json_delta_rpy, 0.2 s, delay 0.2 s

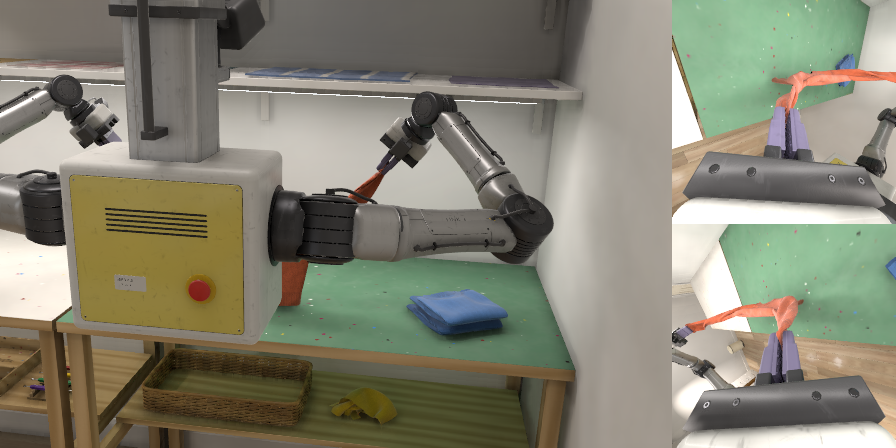R 495 -293 1149, 28 58 -77, -5 -79 -61, 3. L 496 340 1149, 28 -57 -77, -20 -82 54, 4. Base. Camera -984 -388 1456, 95 13 -29, 14 -99 3

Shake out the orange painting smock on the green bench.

{"right": {"grip": 0.00}, "left": {"grip": 0.06}}
